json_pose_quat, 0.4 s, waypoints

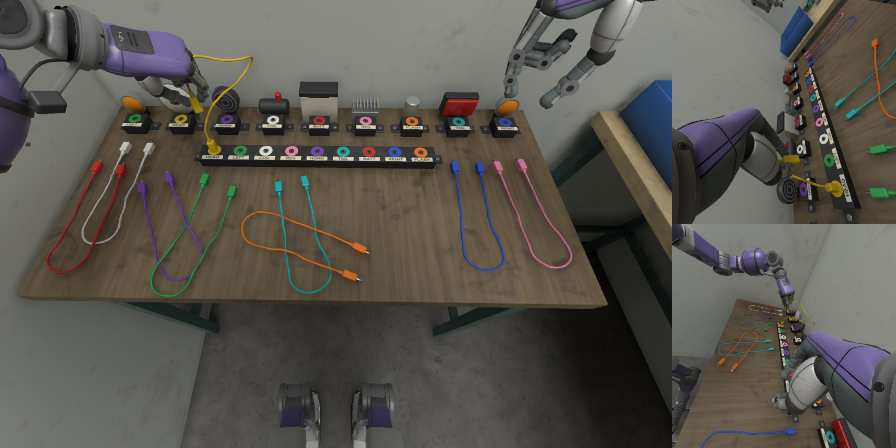R 450 -232 265, -23 11 -97, 42 91 0, 14, tips 15 26 124, 15 67 125, 6 44 74, -10 41 66. L 562 243 168, 39 4 -92, -33 94 -10, 1, tips 15 -36 123, 16 -59 124, 7 -45 64, -10 -42 56. Base. Head 0 62. Camera 155 0 482, 47 0 -88, 0 -100 0
{"right": {"position": [0.450, -0.232, 0.265], "rotation": [0.125, -0.214, -0.968, -0.028], "gripper": 0.014, "thumb": [0.015, 0.026, 0.124], "index": [0.015, 0.067, 0.125], "middle": [0.006, 0.044, 0.074], "ring": [-0.010, 0.041, 0.066]}, "left": {"position": [0.562, 0.243, 0.168], "rotation": [0.198, -0.173, 0.965, -0.016], "gripper": 0.001, "thumb": [0.015, -0.036, 0.123], "index": [0.016, -0.059, 0.124], "middle": [0.007, -0.045, 0.064], "ring": [-0.010, -0.042, 0.056]}, "base": [0.000, 0.000, 0.000], "head": [0.001, 1.080]}

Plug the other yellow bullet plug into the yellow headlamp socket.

{"right": {"middle": [0.006, 0.044, 0.075], "ring": [-0.010, 0.040, 0.066]}, "left": {"position": [0.644, 0.339, 0.116], "rotation": [0.387, -0.014, 0.922, -0.003], "gripper": 0.000, "thumb": [0.017, -0.052, 0.117], "index": [0.018, -0.043, 0.118], "middle": [0.007, -0.045, 0.063]}}
